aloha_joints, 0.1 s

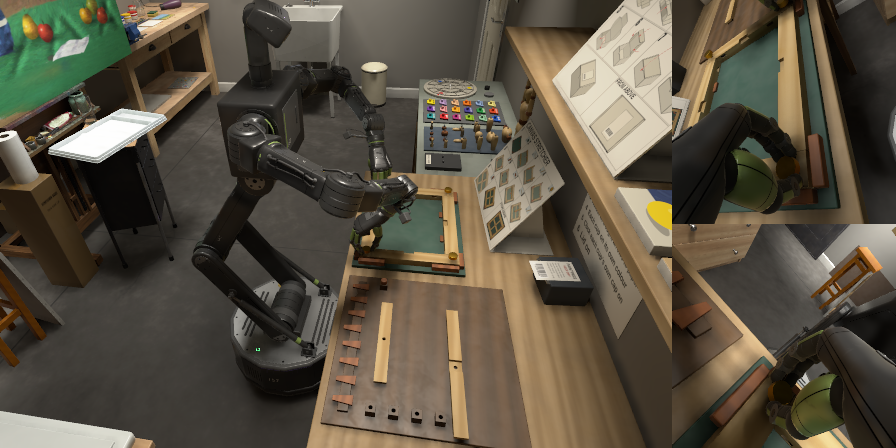R joints 84 32 -111 93 109 -94 -138, 358 -186 50, 0 -1 -100, -95 -30 0, 19, tips 14 30 124, 24 63 125, 6 65 125, -10 40 59, -21 40 54. L joints 52 68 -79 124 74 -42 -17, 345 177 52, 0 1 -100, -36 93 1, 18, tips 17 -32 124, 24 -63 124, 7 -67 125, -10 -40 61, -21 -39 55. Torso joints 443. Base. Camera 470 -1186 926, -16 77 -61, 98 18 -3
[0.899, 1.189, -1.372, 2.162, 1.298, -0.737, -0.297, 0.19, 0.017, -0.032, 0.124, 0.024, -0.063, 0.124, 0.007, -0.067, 0.125, -0.010, -0.040, 0.061, -0.021, -0.039, 0.055, 1.469, 0.555, -1.940, 1.631, 1.899, -1.634, -2.413, 0.20, 0.014, 0.030, 0.124, 0.024, 0.063, 0.125, 0.006, 0.065, 0.125, -0.010, 0.040, 0.059, -0.021, 0.040, 0.054, 0.443, 0.000, 0.000, 0.000]

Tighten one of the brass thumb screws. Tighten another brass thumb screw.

[0.961, 1.123, -1.377, 2.031, 1.636, -0.878, -0.828, 0.03, 0.016, -0.049, 0.118, 0.023, -0.056, 0.122, 0.005, -0.057, 0.122, -0.010, -0.041, 0.058, -0.021, -0.039, 0.053, 1.436, 0.637, -1.888, 1.603, 1.986, -1.557, -2.219, 0.05, 0.017, 0.045, 0.120, 0.022, 0.055, 0.123, 0.006, 0.056, 0.122, -0.010, 0.041, 0.058, -0.021, 0.041, 0.052, 0.443, 0.000, 0.000, 0.000]
